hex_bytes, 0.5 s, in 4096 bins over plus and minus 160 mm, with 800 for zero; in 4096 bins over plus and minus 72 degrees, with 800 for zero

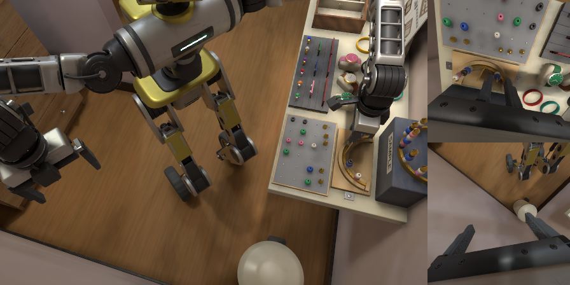R -340 541 222, 0 100 0, 82 0 57, 110. L 307 727 404, 0 100 0, 29 0 96, 25. Base. Camera 812, -8 88 47, 100 9 0

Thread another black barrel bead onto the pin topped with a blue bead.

800800800800800800000B8496E812800800800C5C800800800
